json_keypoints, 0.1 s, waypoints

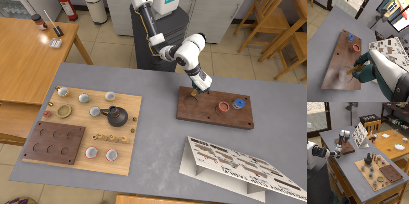R 581 -192 184, 0 0 -100, 86 51 0, 14, tips 17 32 124, 24 60 126, 7 61 125, -10 43 56, -22 42 51. Base. Camera 737 -580 791, -32 24 -91, 56 83 3
{"arm": {"points": [580.9, -192.2, 304.1, 566.2, -200.5, 184.1, 595.1, -183.5, 184.1], "thumb": [17.0, 31.7, 124.1], "index": [24.0, 59.7, 126.3], "middle": [6.8, 60.8, 125.3], "ring": [-10.1, 43.2, 55.7], "little": [-21.9, 41.7, 50.7]}, "base": [0.0, 0.0, 0.000]}

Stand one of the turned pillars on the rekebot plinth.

{"arm": {"points": [600.8, -95.3, 290.5, 594.2, -102.1, 170.5, 608.0, -87.6, 170.6], "thumb": [19.2, 58.7, 113.1], "index": [21.3, 43.2, 119.7], "middle": [5.3, 47.2, 119.2], "ring": [-10.2, 43.5, 55.6], "little": [-21.5, 41.7, 50.6]}, "base": [-0.1, -0.7, 0.000]}
